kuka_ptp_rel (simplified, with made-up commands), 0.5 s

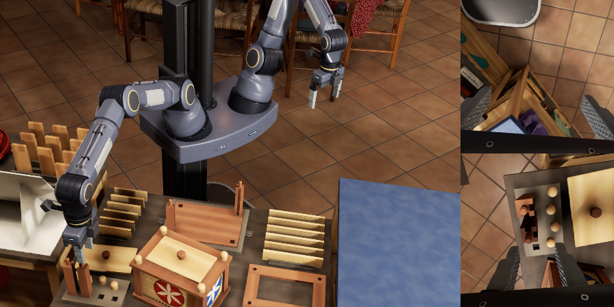R joints 58 47 7 38 -17 79 -92, 381 -720 186, 0 1 -100, -63 77 1, 42. L joints -6 0 -1 120 -22 63 16, 332 239 282, 0 0 -100, 0 100 0, 110. Torso joints 477. Base. Camera 1396 -1118 1350, -59 52 -62, 63 77 4

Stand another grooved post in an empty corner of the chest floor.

R: PTP_REL {A1 0.45, A2 2.93, A3 0.12, A4 -5.13, A5 0.02, A6 1.97, A7 -2.52}
